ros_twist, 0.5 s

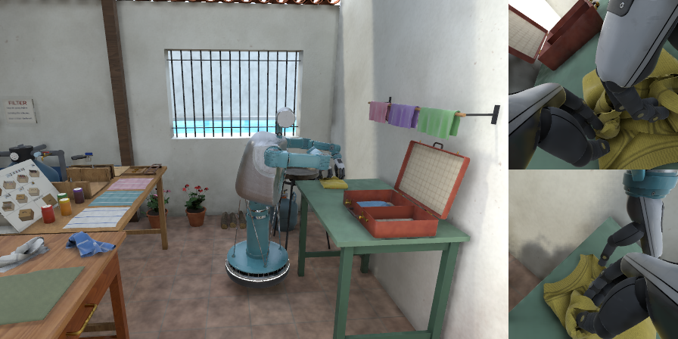R 463 167 33, -1 0 -100, 97 24 -1, 19, tips 15 30 124, 21 63 125, 4 65 125. L 561 187 36, 0 0 -100, -42 91 0, 15, tips 16 -33 124, 21 -66 125, 4 -61 125. Base. Camera 249 -1935 682, -14 95 -27, 99 14 0

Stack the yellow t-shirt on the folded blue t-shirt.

right_twist: {linear: {x: -0.002, y: 0.006, z: 0.031}, angular: {x: 0.00, y: 0.00, z: 0.00}}
right_gripper: {position: 0.021}
right_thumb: {thumb_x: 0.001, thumb_y: 0.018, thumb_z: -0.002}
right_index: {index_x: 0.000, index_y: -0.006, index_z: 0.000}
right_middle: {middle_x: 0.000, middle_y: 0.000, middle_z: 0.000}
left_twist: {linear: {x: -0.002, y: 0.009, z: 0.029}, angular: {x: 0.00, y: 0.00, z: 0.00}}
left_gripper: {position: 0.027}
left_thumb: {thumb_x: -0.001, thumb_y: 0.000, thumb_z: 0.000}
left_index: {index_x: -0.001, index_y: 0.002, index_z: -0.001}
left_middle: {middle_x: -0.001, middle_y: -0.009, middle_z: -0.001}
cmd_vel: {linear: {x: 0.000, y: 0.000}, angular: {z: 0.000}}
